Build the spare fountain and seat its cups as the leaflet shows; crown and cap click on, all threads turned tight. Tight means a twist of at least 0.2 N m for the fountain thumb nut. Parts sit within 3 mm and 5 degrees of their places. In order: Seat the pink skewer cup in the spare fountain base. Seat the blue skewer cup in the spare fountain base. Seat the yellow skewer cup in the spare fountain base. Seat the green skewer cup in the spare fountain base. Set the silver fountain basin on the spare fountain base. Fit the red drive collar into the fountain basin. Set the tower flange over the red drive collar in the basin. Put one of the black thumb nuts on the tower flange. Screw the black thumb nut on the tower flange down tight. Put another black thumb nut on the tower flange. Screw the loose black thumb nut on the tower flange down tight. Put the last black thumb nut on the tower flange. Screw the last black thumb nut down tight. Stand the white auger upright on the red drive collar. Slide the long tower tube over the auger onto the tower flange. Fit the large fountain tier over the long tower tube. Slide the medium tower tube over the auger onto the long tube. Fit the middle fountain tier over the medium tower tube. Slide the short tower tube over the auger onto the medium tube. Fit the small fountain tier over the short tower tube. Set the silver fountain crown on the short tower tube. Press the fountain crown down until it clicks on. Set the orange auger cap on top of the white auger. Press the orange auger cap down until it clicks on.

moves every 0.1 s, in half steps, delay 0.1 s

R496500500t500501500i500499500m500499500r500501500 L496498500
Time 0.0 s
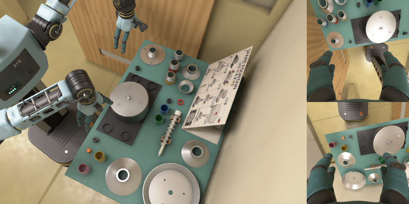C565 R449702331500600500557500582112t519434631i519566631m481566631r481434631e380660300 L478693412500600500443500418112t519566631i519434631m481434631r481566631e430657469

R491508491t500512500i500488500m500488500r500512500
R484524475500504500500
R475546454500508500500t500511500i500489500m500489500r500511500
R466568435500512500500t500510499i500490499m500490499r500510499
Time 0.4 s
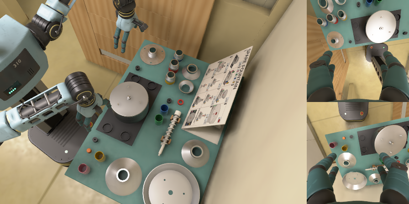C565 R448704329500600500558500581095t519445631i519556632m481556632r481444632e379661298 L478693412500600500443500418112t519566631i519434631m481434631r481566631e430657469

R459584422500516500500t500511500i500490500m500490500r500510500
R456592415500518500500t500511500i500489500m500489500r500511500e455530422
R456594415500518500500t500512500i500489500m500489500r500511500e453532428
R456594415500518500500t500510500i500489500m500489500r500511500e452532434
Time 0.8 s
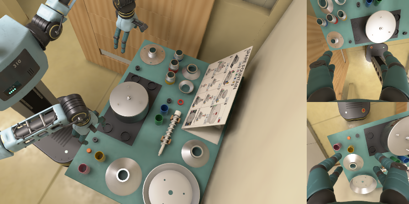C565 R442718317500600500565500576072t519457631i519545631m481545631r481455631e373665286 L478693412500600500443500418112t519566631i519434631m481434631r481566631e430657469

R456596415500520500500t500505500i500491500m500491500r500509500e454536440
R456596415500520500500t500503500i500496500m500496500r500504500e453538444
R455598417500520500500t500502500e457540450
R456600420500520500500t500509498i500488498m500488498r500512498e458542456
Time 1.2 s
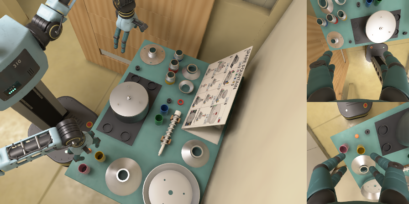C565 R435734303501600500573500568056t519465631i519536631m481536631r481464631e365671275 L478693412500600500443500418112t519566631i519434631m481434631r481566631e430657469

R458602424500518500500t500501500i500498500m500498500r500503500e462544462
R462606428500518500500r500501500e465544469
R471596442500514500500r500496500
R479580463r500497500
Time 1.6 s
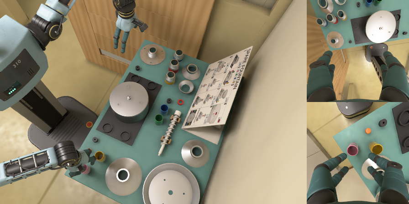C565 R429751290500600500580499560050t519467631i519532631m481532631r481468631e358678268 L478693412500600500443500418112t519566631i519434631m481434631r481566631e430657469

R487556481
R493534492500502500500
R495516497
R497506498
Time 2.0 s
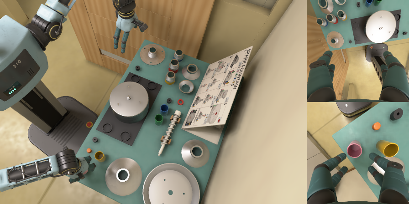C565 R428760287500600501581500558052t519466631i519534631m481534631r481466631e357683267 L478693412500600500443500418112t519566631i519434631m481434631r481566631e430657469

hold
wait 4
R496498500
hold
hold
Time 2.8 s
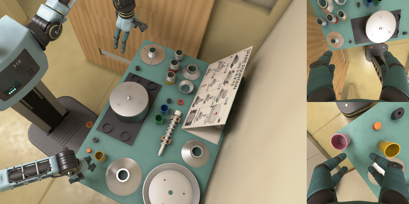C565 R427761287500600501582500558052t519466631i519534631m481534631r481466631e357683266 L478693412500600500443500418112t519566631i519434631m481434631r481566631e430657469

R497498501
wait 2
R466484499
R436476496498500499500
R424484496
R433504497 L496498500
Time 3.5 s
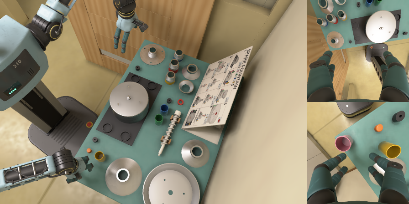C565 R423759287500600500582500558052t519466631i519534631m481534631r481466631e353682265 L478693412500600500443500418112t519566631i519434631m481434631r481566631e430657469

R453514499
R473514499501500503500
R487508499
hold
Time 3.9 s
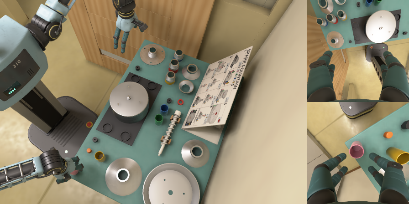C565 R415760286501600500582500558052t519466631i519534631m481534631r481466631e346682262 L478693412500600500443500418112t519566631i519434631m481434631r481566631e430657469

hold
hold
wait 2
R497520501e508502502
R496538500
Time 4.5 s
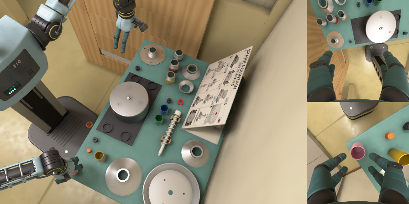C565 R414761286500600500582500558052t519466631i519534631m481534631r481466631e345682262 L478693412500600500443500418112t519566631i519434631m481434631r481566631e430657469

R496546500
R496540500
R498526499
hold
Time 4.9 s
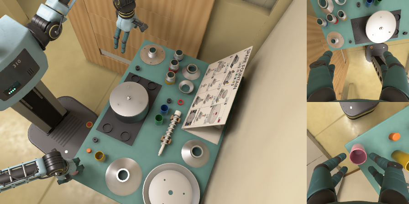C565 R414767286500600500582500558052t519466631i519534631m481534631r481466631e347684262 L478693412500600500443500418112t519566631i519434631m481434631r481566631e430657469

hold
Rt500506500i500494500m500494500r500506500
Rt500512500i500488500m500488500r500512500
Rt500512500i500488500m500488500r500512500
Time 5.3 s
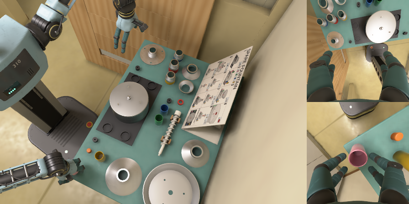C565 R414769286500600500582500558050t519467631i519533631m481533631r481467631e347685262 L478693412500600500443500418112t519566631i519434631m481434631r481566631e430657469

Rt500511500i500488500m500488500r500512500
Rt500502499i500495498m500497498r500503499
Rt500505497i500489496m500494497r500505497
Rt500507496i500485494m500492496r500507496
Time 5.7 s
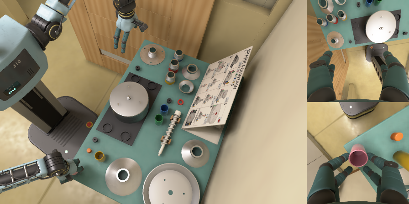C565 R414769286500600500582500558036t519475632i519527632m481520631r481479631e347685262 L478693412500600500443500418112t519566631i519434631m481434631r481566631e430657469

Rt500508497r500507497
Rt500511498i500485496m500493498r500507498
hold
hold
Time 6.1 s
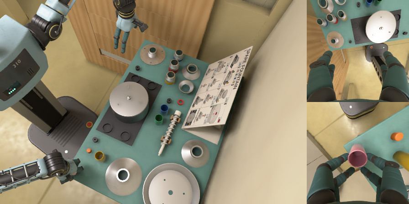C565 R414769286500600500582500558035t519475630i519525631m481513628r481486628e347685262 L478693412500600500443500418112t519566631i519434631m481434631r481566631e430657469

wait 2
L497498501
L499500506498498499500
L503500515497494501500
L505504528495490502500e491514516
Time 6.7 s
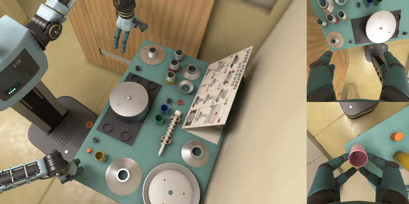C565 R414769286500600500582500558035t519476631i519526631m481511627r481488627e347685262 L478693412500600500443500418112t519566631i519434631m481434631r481566631e430657469

L510508540492486502500e487522523
L512514548487482502500e486532529
L514522553484480505500e489544533
L515532552483478506500e490554534
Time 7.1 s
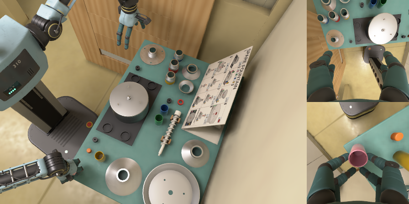C565 R414769286500600500582500558035t519476631i519526631m481511627r481488627e347685262 L480695419499600494450494414112t519566631i519434631m481434631r481566631e429661473

L513542546481480510500e497564530
L514552533481484513500e505574524
L514558517481488514500e512578516
L514562496481494513500e523578504
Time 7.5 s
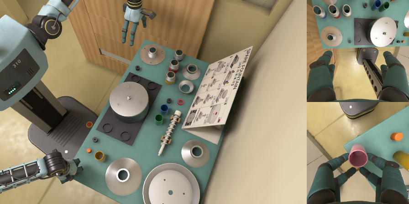C565 R414769286500600500582500558035t519476631i519526631m481511627r481488627e347685262 L483702426494598482461481410112t519566631i519434631m481434631r481566631e427672479

L512562475484500512500e537576491
L511556451489506512500e546572475
L510548432494510510500e556562462
L511536419499516506500
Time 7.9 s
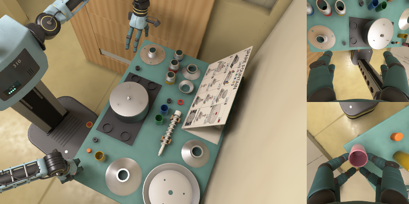C565 R414769286500600500582500558035t519476631i519526631m481511627r481488627e347685262 L485712421487595473463470412112t519566631i519434631m481434631r481566631e432684478

L510522414503518502500
L510508414507520495500e565536433
L509494418512518491500
L509482427517518486500
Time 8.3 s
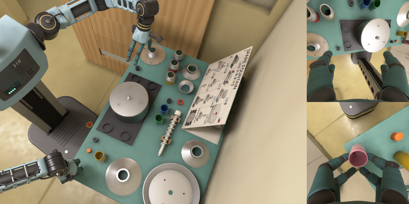C565 R414769286500600500582500558035t519476631i519526631m481511627r481488627e347685262 L487716408483596477454471416112t519566631i519434631m481434631r481566631e443693469

L509474439520516484500
L510470450521512482500
L510468462521508482500
Re503502499 L510466474520506481500e495376493
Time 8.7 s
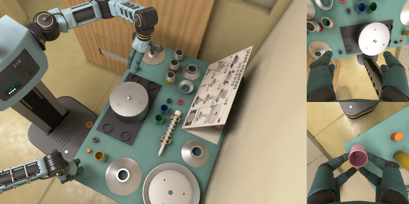C565 R414769286500600500582500558035t519476631i519526631m481511627r481488627e347685262 L490712398490599489445485418112t519566631i519434631m481434631r481566631e451694457

L507470483516504484500e487376502
Re499498502 L507474495512500486500e485398506
L506482506508496491500e487436502
L504488505504498493500
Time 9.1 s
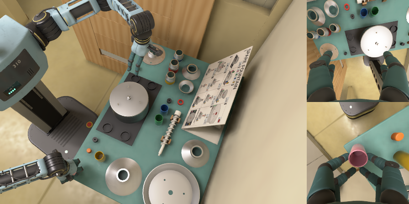C565 R414769286500600500582500558035t519476631i519526631m481511627r481488627e347685262 L491708395498600499442498418112t519566631i519434631m481434631r481566631e451679455

L501494503502500497500
hold
hold
hold
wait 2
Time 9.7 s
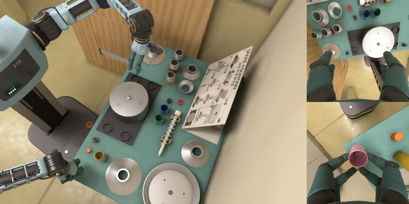C565 R414769286500600500582500558035t519476631i519526631m481511627r481488627e347684262 L492707395500600500443500418112t519566631i519434631m481434631r481566631e450675455

L496498500
hold
hold
L496498500
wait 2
L484484484
L468470464
L448448437
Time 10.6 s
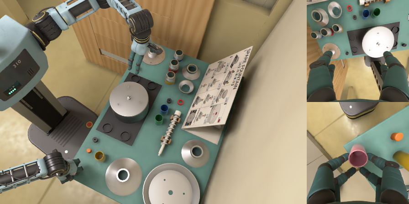C565 R414769286500600500582500558035t519476631i519526631m481511627r481488627e347684262 L491706395500600500443500418112t519566631i519434631m481434631r481566631e450675455

L431434418
L422424406
L418422401e503434429
L418422401e491418426
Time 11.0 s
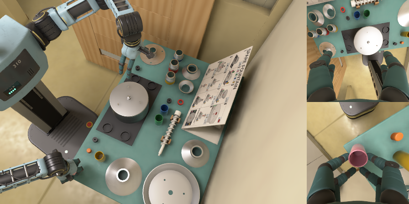C565 R414769286500600500582500558035t519476631i519526631m481511627r481488627e347684262 L482697383501600500443500418112t519566631i519434631m481434631r481566631e452670448

L421424408e481412427
L435436424e477426439
L451452445e481448453
L470472467
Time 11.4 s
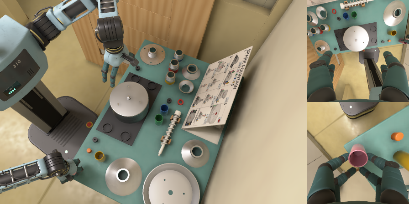C565 R414769286500600500582500558035t519476631i519526631m481511627r481488627e347684262 L470685367500600501443501418112t519566631i519434631m481434631r481566631e450657436

hold
hold
hold
hold
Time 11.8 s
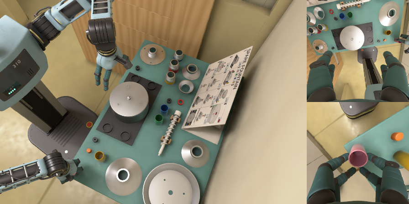C565 R414769286500600500582500558035t519476631i519526631m481511627r481488627e347684262 L466681363500600500443500418112t519566631i519434631m481434631r481566631e449653433

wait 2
R497494501 L499494502
R497484501e500486500 L499484502e499486497
R497466501e500470500 L497466501e499468497
R497448501e500454500 L496448503e500452496
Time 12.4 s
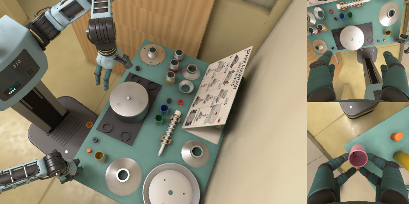C565 R414768286500600500582500558035t519476631i519526631m481511627r481488627e347684262 L466681363500600500443500418112t519566631i519434631m481434631r481566631e449653433

R499434502e500444500 L496434503e499444493
R499436502e500444500 L496436503e499444493
R500442500e502448501 L497442501e500446496
R498446499e502448501 L497446501e500446496
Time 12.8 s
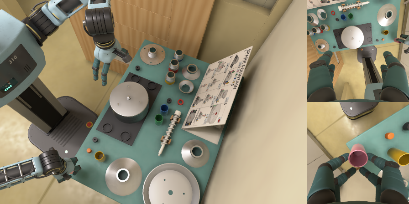C565 R414759286500600500582500558035t519476631i519526631m481511627r481488627e347675262 L466671363500600500443500418112t519566631i519434631m481434631r481566631e448645432

R498446499e502448501 L499448502e502448497
R497446501e502448501 L499448502e502448497
R499448502e502448501 L497450501e502448497
R499456502e506452501 L497456501e503450499
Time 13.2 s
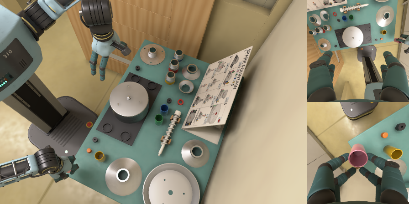C565 R414750286500600500582500558035t519476631i519526631m481511627r481488627e347667262 L466663363500600500443500418112t519566631i519434631m481434631r481566631e448636432

R499472502e506466501 L497472501e502462501
Le503480499
hold
hold
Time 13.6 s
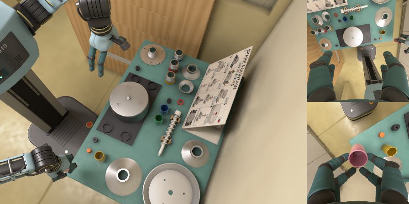C565 R414744286500600500582500558035t519476631i519526631m481511627r481488627e347660262 L466657363500600500443500418112t519566631i519434631m481434631r481566631e448629433

hold
B501502501
B505509505
B512521511
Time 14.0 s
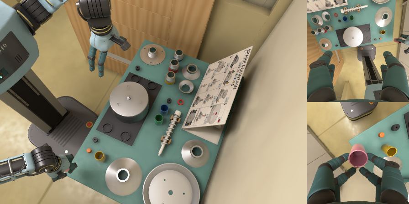C565 R414744286500600500582500558035t519476631i519526631m481511627r481488627e348660262 L466657363500600500443500418112t519566631i519434631m481434631r481566631e449629433

B519533517
B525543522
B528549526
B530553527
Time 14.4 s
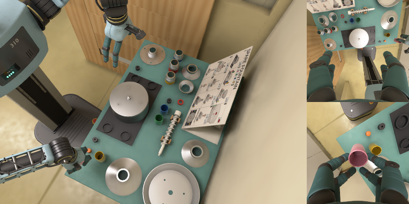C565 R431744295500600500579500561035t519476631i519526631m481511627r481488627e367660269 L480657375500600500447500415112t519566631i519434631m481434631r481566631e460629444

B530554527
B529551526
B525545524
B520536519
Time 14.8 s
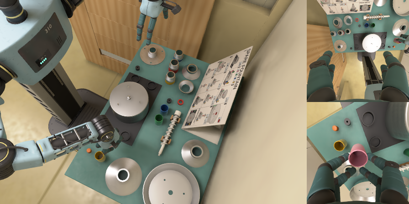C565 R462744315500600500574500568035t519476631i519526631m481511627r481488627e399660283 L504657398500600500453500411112t519566631i519434631m481434631r481566631e477629465

B515525513
B508513507
hold
hold
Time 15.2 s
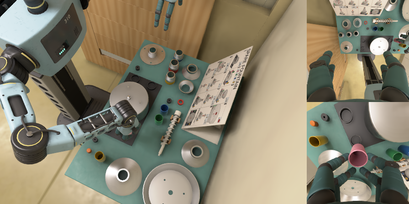C565 R478744327499600499571501571035t519476631i519526631m481511627r481488627e415660291 L516658412500600500457500410112t519566631i519434631m481434631r481566631e486629476

hold
hold
hold
hold
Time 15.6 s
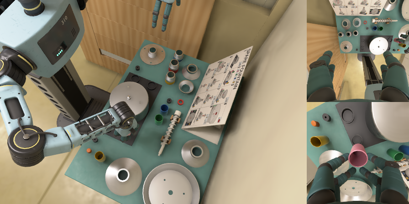C565 R476744325500600500571500571035t519476631i519526631m481511627r481488627e415660291 L514657410500600500457500410112t519566631i519434631m481434631r481566631e486629476

hold
hold
hold
hold
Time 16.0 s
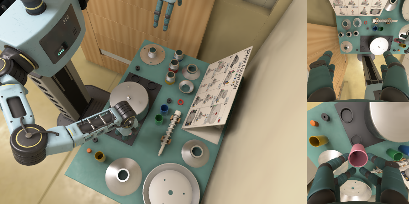C565 R477744326500600500571500571035t519476631i519526631m481511627r481488627e415660291 L515657411500600500457500410112t519566631i519434631m481434631r481566631e486629476

hold
R496496503 L498504499t500499500i500501500m500501500r500499500
R486480513500504500500 L498522492500506500500t500488500i500512500m500512500r500488500
R473464528500510500500 L497544480497512501500
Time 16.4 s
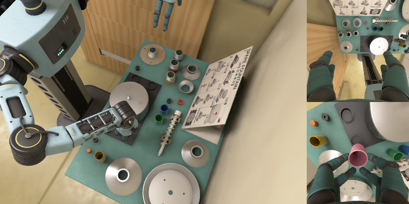C565 R477744326500600500571500571035t519476631i519526631m481511627r481488627e415660291 L515657411500600500457500410112t519566631i519434631m481434631r481566631e486629476

R448458556500522500500 L500572468496522500500t500489500i500511500m500511500r500489500
R425462580500530500500 L501594457493532501500t500489500i500511500m500511500r500489500
R411474597500538500500e494482499 L503606454491540500500t500489500i500511500m500511500r500489500
R404484605500544500500e506482506 L501608453490544501500t500489500i500511500m500511500r500489500
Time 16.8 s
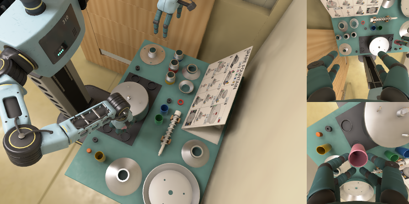C565 R470739333500600500577500564035t519476631i519526631m481511627r481488627e412657290 L515667406500600499448499414089t519552631i519447631m481447631r481553631e488633476

R406492610502546501500e523486515 L501608453490546501500t500489500i500511500m500511500r500489500
R412496616502548501500 L501608453489548499500t500490500i500511500m500511500r500489500
R429498623502548501500 L501608453489548499500t500496500i500509500m500509500r500491500
R450500630502548501500 L501608453488548498500t500496500i500504500m500504500r500496500
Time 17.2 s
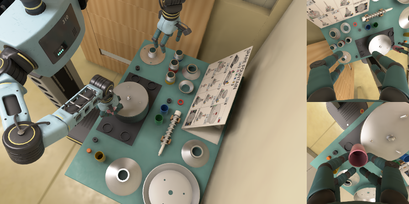C565 R455737350501600499591500542035t519476631i519526631m481511627r481488627e415655291 L516685398498600494428494430062t519538631i519460632m481460632r481540632e493640473

R481500636502548501500 L500608454488548498500t500496499i500504499m500504499r500496499e518542476
R509500638502548501500e604512600 L500608454489548496500t500486497i500519496m500519496r500481496
R539500634502548501500e597512609 L500608454489548496500t500495499i500509499m500509499r500491499
R562500627502548501500 L503608454489548496500t500503500i500498500m500498500r500502500
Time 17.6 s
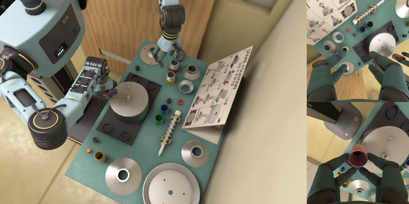C565 R451737371500600499599500517035t519476631i519526631m481511627r481488627e430656303 L517703390496599489412492453047t519531631i519468631m481468631r481532631e496647469

R579506620503548499500 L501608453487548495500
R589514612503548499500 L501608453488548493500t500505501
R588532605504548497500 L500608454486548492500
R583552597502548497500 L500608454486548492500
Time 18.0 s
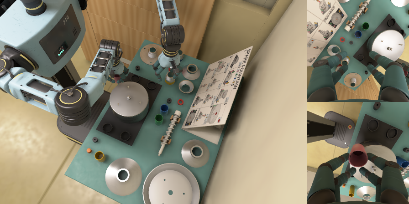C565 R462738391499600499599501490035t519476631i519526631m481511627r481488627e443659322 L517721382495599484403491478050t519534631i519467631m481467631r481533631e499655464

R568582579502544497500 L502608455487548490500
R551604561502538497500e516566582 L500610454487546490500
R531602536502526497500e506560559 L500614454489544491500
R515584518502516497500e503546540 L499616456489538491500
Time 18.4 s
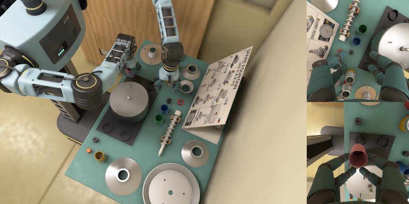C565 R474749405499600499594501465035t519476631i519526631m481511627r481488627e448669338 L518739375494598479400495506052t519534631i519466631m481466631r481534631e500665457

R505556507 L498602467492528493500
R501532503501504498500 L498580478494518494500
R497514501 L499550490496510495500
R497506501 L498528495
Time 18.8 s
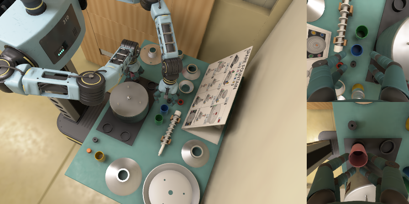C565 R477760407499600500591500458035t519476631i519526631m481511627r481488627e449675343 L518756369492597476403498523052t519534631i519466631m481466631r481534631e499675450

R498502499501500498500 L498514499
R498500499
hold
hold
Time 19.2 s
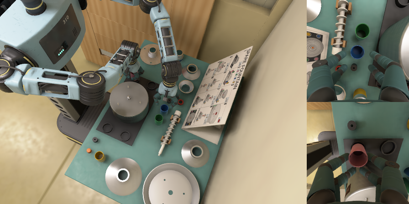C565 R477761407500600500591500458035t519476631i519526631m481511627r481488627e449675343 L518760368493597475403500526052t519534631i519466631m481466631r481534631e498677449

hold
R500506500 L498524499
R501512498 L500550500
R501522498 L500562500
R500526500 L500554500
